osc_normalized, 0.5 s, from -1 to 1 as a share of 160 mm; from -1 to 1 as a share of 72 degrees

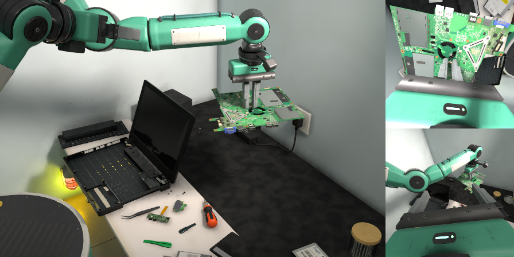R 448 -15 623, 37 85 -38, 92 -39 4, 110. L 733 230 351, 2 0 -100, -96 -28 -1, 11. Camera 698 -788 881, -10 85 -52, 99 11 -2

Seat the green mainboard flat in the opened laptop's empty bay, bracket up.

[0.000, 0.000, 0.000, 0.000, 0.000, 0.000, -1.00, -0.427, -0.219, -0.231, 0.008, 0.002, -0.542, 1.00]
